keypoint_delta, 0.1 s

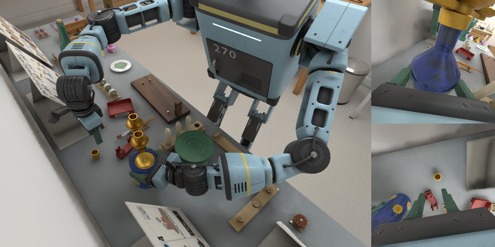R -292 641 516, 1 100 1, -68 0 73, 42. L -128 685 439, -82 35 46, 49 -1 87, 89. Base. Camera 776, 2 74 67, 100 -2 0

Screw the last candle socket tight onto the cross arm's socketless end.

R479539503507500507492500490 L500500500496499491506499509 B500500500
